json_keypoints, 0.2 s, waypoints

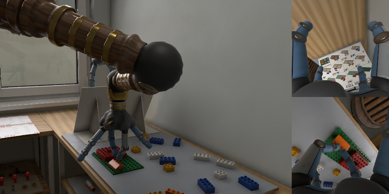R 473 -151 66, 0 0 -100, 0 100 0, 9, tips 0 -15 175, 143 0 160, 0 13 173, -140 0 163. L 725 555 253, 10 -23 -97, 92 38 0, 195, tips 0 110 179, 110 0 179, 0 -110 179, -110 0 179. Base. Camera 33 -1056 469, 52 84 -18, 85 -52 2
{"right": {"points": [472.7, -151.6, 186.1, 472.6, -165.6, 66.0, 472.7, -136.9, 66.1], "thumb": [0.0, -15.1, 174.9], "index": [142.9, 0.0, 160.0], "middle": [0.0, 13.2, 173.5], "ring": [-140.3, 0.0, 162.6]}, "left": {"points": [712.9, 582.4, 369.7, 824.3, 596.4, 254.0, 625.5, 513.6, 253.0], "thumb": [0.0, 109.7, 178.8], "index": [109.8, 0.0, 178.8], "middle": [0.0, -109.8, 178.8], "ring": [-109.8, 0.0, 178.8]}, "base": [0.0, 0.0, 0.000]}

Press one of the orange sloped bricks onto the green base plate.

{"right": {"points": [472.3, -151.4, 183.4, 472.2, -169.4, 63.4, 472.3, -132.7, 63.5], "thumb": [0.0, -21.1, 178.9], "index": [145.9, 0.0, 157.0], "middle": [0.0, 21.2, 178.5], "ring": [-146.3, 0.0, 157.6]}, "left": {"points": [713.2, 582.4, 369.1, 824.6, 596.5, 253.4, 625.8, 513.7, 252.4]}, "base": [0.1, 0.0, 0.000]}
